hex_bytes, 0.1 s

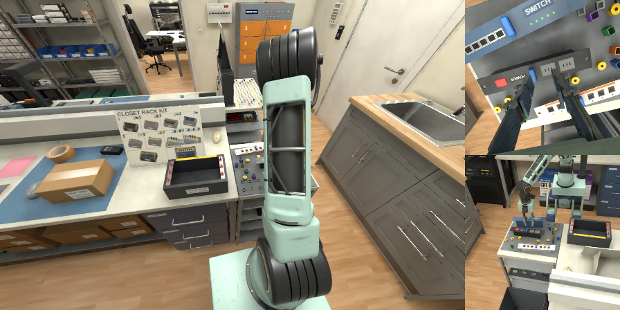R 228 546 559, 0 100 -1, -99 0 -13, 34. Base. Camera 675, 0 72 69, 100 0 0

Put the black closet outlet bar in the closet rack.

7E27AC84C7F67FE7F6C0E800800800
